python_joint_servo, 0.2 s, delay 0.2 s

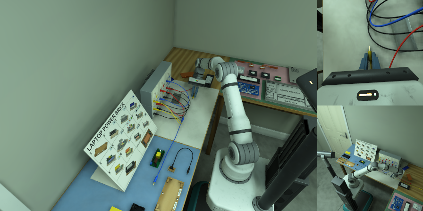R joints 60 49 72 16 86 -153, 399 -461 15, 2 50 -87, 100 -3 0, 10. Torso joints 411. Base. Camera 225 673 965, 27 -68 -68, -94 -35 -1
arm.servo_j([1.042, 0.851, 1.252, 0.273, 1.496, -2.662])
arm.gripper.move(0.010)
torso.move(0.411)
base.move(0.000, 0.000, 0.000)

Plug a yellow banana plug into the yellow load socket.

arm.servo_j([1.042, 0.839, 1.251, 0.272, 1.507, -2.660])
arm.gripper.move(0.000)
